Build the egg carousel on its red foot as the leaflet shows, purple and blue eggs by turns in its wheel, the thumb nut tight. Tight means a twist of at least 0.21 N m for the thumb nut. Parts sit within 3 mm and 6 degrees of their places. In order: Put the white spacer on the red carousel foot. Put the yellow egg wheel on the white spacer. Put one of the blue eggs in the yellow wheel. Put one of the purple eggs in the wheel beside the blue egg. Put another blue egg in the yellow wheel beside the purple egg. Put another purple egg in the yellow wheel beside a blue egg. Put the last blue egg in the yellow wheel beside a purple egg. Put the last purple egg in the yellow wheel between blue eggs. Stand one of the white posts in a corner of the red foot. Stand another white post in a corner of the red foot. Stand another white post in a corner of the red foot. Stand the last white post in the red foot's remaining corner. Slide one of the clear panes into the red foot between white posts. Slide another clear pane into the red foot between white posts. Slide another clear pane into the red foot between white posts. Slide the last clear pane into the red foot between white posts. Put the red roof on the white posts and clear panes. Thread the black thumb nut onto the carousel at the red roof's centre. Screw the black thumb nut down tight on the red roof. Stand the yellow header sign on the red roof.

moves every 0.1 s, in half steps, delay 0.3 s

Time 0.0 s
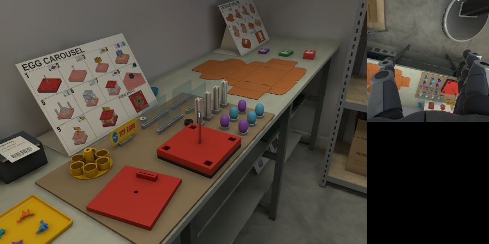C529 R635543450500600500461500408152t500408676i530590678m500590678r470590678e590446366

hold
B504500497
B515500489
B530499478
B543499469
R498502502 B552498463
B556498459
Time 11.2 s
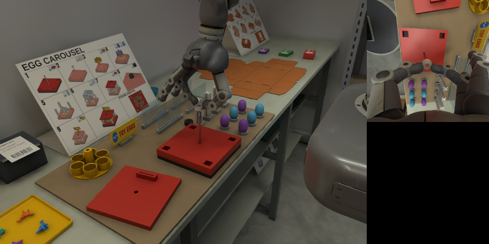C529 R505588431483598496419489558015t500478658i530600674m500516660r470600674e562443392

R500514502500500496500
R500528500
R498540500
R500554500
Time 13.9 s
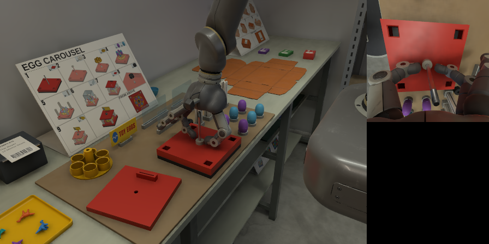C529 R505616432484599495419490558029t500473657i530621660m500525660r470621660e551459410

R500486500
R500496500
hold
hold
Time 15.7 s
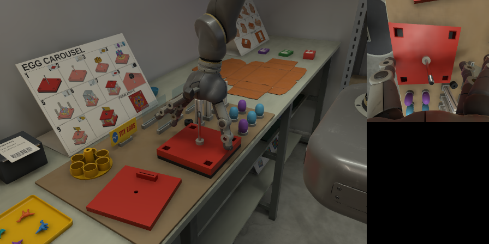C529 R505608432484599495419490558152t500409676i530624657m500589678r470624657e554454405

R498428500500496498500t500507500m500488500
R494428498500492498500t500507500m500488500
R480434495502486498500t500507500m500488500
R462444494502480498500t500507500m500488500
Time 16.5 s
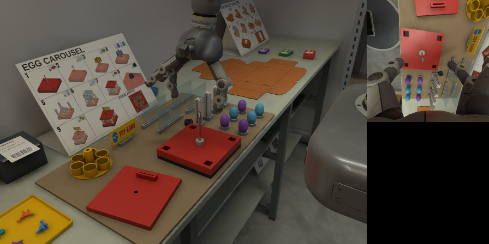C529 R500580431486599496414490549104t500430676i530624657m500558678r470624657e561441387

R429522488504474498500t500510500m500488500e462528530
R431526488504472500500t500510500m500488500e460530531
R433530488504472500500t500509500m500488500
R433530488504472500500t500511500m500494500
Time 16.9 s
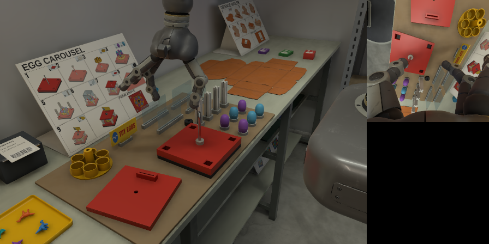C529 R485580428489599496406491532080t500440676i530624657m500543678r470624657e553444390

R433530488504472498500t500512500m500495500
R435528488506472498500t500512500m500496500
R435528488504474500500t500512500
R433528488504474500500t500513499
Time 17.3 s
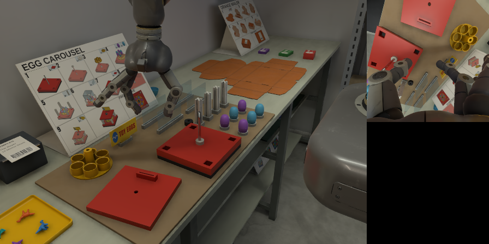C529 R470587426491600496401491511056t500451676i530624657m500530678r470624657e543452397

R433530488504474500500t500503499i500500501m500495499
R433530488504474500500t500509497i500495504m500485495r500495504
R433530488502474498500t500502500i500501500m500499500r500501500
R433530490502476498500t500508499i500497502m500494498r500497503
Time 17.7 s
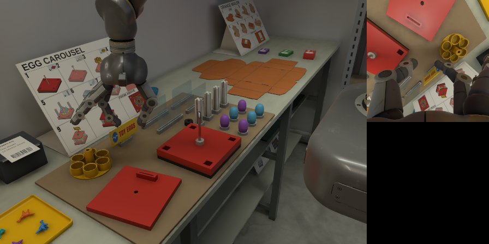C529 R455593423494600497401493490038t500465676i530624657m500526678r470624657e531461400

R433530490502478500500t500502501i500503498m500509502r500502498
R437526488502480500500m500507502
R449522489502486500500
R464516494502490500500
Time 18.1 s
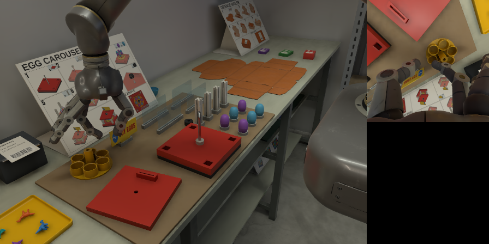C529 R441600421496600497405496470025t500471675i530623658m500519676r470623658e520472401

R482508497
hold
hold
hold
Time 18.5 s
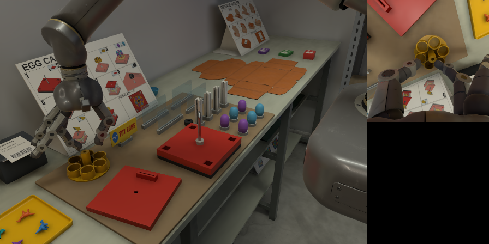C529 R429605419498600498409497459031t500472676i530624657m500526678r470624657e511482400

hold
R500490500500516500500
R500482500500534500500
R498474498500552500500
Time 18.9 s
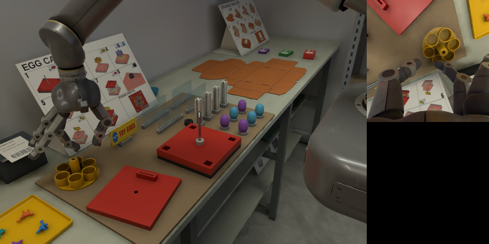C529 R429605418497600498409497459031t500472676i530624657m500526678r470624657e511482400

R498472498500564498500
R496470494500570498500
R496474492500572498500
R491480487500570498500
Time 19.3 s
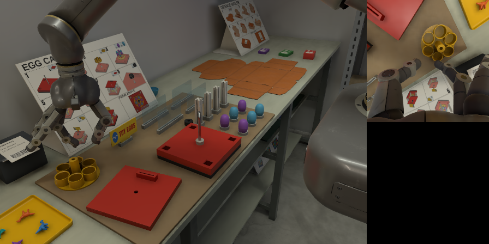C529 R428602418497600499402497482031t500472676i530624657m500526678r470624657e511479397

R489490483500570498500
R489500481502572500500e484500473
R489508481502572500500
R489512481502570500500
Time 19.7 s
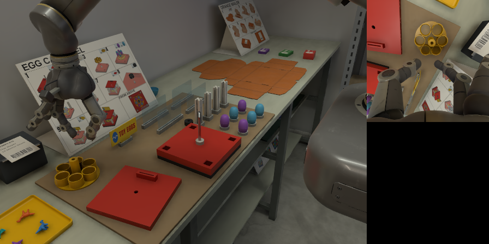C529 R427596416498600500407498535031t500472676i530624657m500526678r470624657e509476391

R489516481500572500500
R489520483500572500500
R491522487502568502500
R493522488502562502500
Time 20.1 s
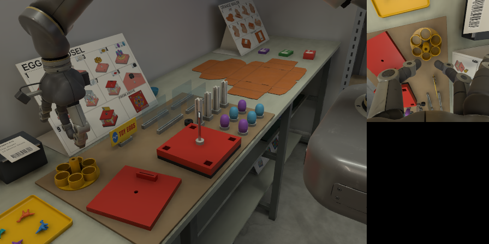C529 R425597412499600502439498579031t500472676i530624657m500526678r470624657e505476384

R495522490502552502500
R496518496502538500500
R500514498502526500500
R500506500500514500500
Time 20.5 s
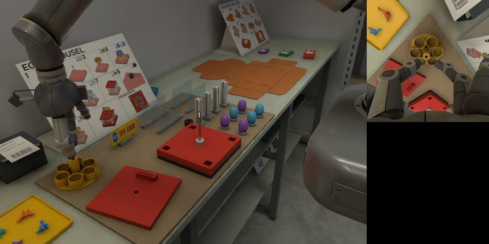C529 R423602409500600503488497599031t500472676i530624657m500526678r470624657e500479378

hold
hold
hold
R500518500
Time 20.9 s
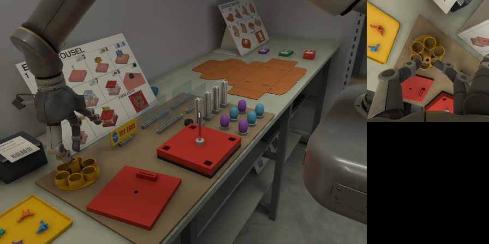C529 R422605408501600503510497599031t500472676i530624657m500526678r470624657e498481376

R500536500500498502500
R500538500
R500526500
R500512500
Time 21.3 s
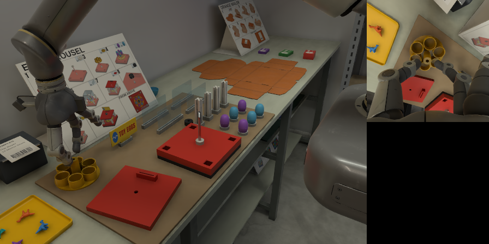C529 R422608408501600503510497599031t500472676i530624657m500526678r470624657e497482376

hold
hold
hold
Rt500505500m500495500
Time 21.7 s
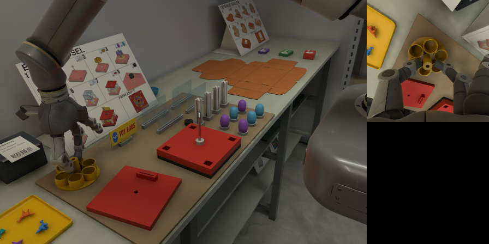C529 R422613409500600503509497600031t500472676i530624657m500526678r470624657e496485377

hold
Rm500494500
Rt500505500m500494500
Rm500494500
Rt500500501m500499499
Rt500505498i500499501m500491496r500498502
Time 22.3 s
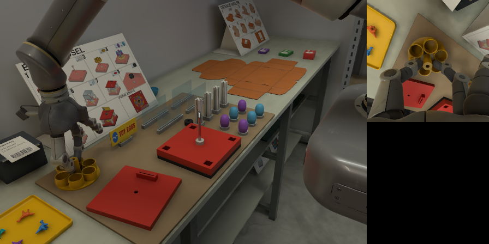C529 R422613409500600503509497600022t500476676i530624657m500521678r470624657e496485377

Rt500510496i500495504m500483493r500496504
Rt500514494i500491507m500478491r500493506
R500500500i500492506m500480491r500492506
R504486500t500514495i500492506m500480492r500492506
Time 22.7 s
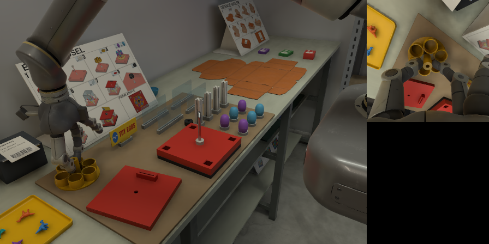C529 R422612409500600503509497600018t500477676i530624658m500519678r470624657e496485377

R510460501i500492505r500492506
R529440508500498500500i500492505r500492505
R557434517500496500500i500492505m500479491r500492505
R580440523500496498500i500492505r500492505
